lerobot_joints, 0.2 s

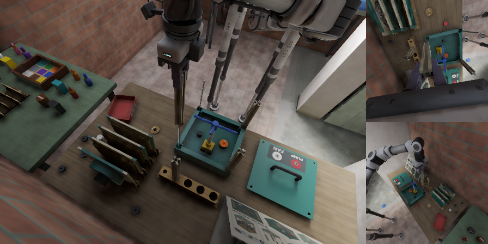R joints -32 115 78 78 67 106 37, 768 -109 438, 0 0 -100, -100 -1 0, 22. Torso joints 669. Base. Camera 1059 35 748, -50 -22 -84, -45 89 3
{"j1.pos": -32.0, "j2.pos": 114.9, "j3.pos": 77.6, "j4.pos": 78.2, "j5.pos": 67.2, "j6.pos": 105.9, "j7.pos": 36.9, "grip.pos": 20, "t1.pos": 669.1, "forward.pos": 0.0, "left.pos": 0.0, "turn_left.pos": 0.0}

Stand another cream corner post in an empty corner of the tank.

{"j1.pos": -32.7, "j2.pos": 113.5, "j3.pos": 78.3, "j4.pos": 80.5, "j5.pos": 68.0, "j6.pos": 104.3, "j7.pos": 36.1, "grip.pos": 11, "t1.pos": 669.2, "forward.pos": 0.1, "left.pos": 0.1, "turn_left.pos": 0.0}
